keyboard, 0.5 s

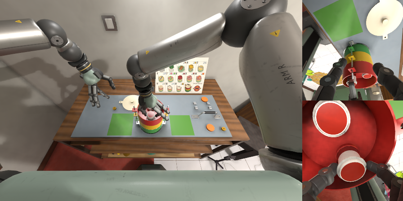R 0 500 289, 16 97 -17, 96 -20 -22, 44, tips 0 -32 145, 23 93 137, 0 30 147, -23 93 137. L -235 417 378, 36 93 -10, 42 -6 90, 45, tips 0 44 145, 23 -92 137, 0 -18 157, -23 -92 137. Base. Head 0 52. Camera 700, 0 79 61, 100 0 0

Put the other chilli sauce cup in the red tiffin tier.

R> f10 s1 k1 x15
